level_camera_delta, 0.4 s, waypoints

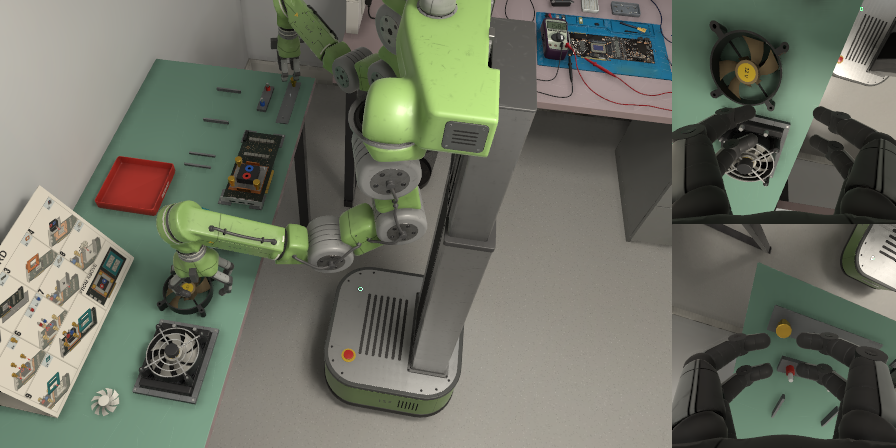R -153 1241 1459, -7 100 -2, 20 -1 -98, 25, tips 19 -21 131, 18 20 131, -18 21 131, -18 -21 131. L -301 1180 661, 0 100 0, 100 0 6, 61, tips 18 38 141, 18 -38 140, -18 -39 140, -18 39 140. Base. Camera 1295, 0 82 58, 100 0 0

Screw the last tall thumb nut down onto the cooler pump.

R497524497501500500501t500500500i500500500m500499500r500500500 L500500499500500500501t500500500i500500500m500500500r500500500 B500500500
